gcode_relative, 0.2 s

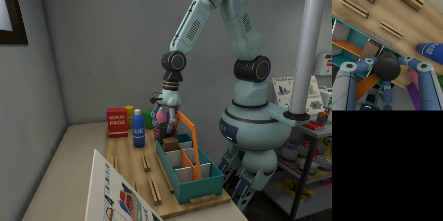R 425 86 151, 13 8 -99, -1 -100 -8, 52, tips 0 -34 146, 30 17 146, -29 17 146. Base. Camera 616 726 455, -27 -90 -33, -96 29 0

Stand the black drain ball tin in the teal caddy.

G91 G1 X0.0 Y0.0 Z0.0 A0.0 B0.0 C0.0 S59.9
M100 (thumb) 0.0 -4.9 0.3
M100 (index) 4.1 2.7 0.2
M100 (middle) -4.0 1.7 0.2
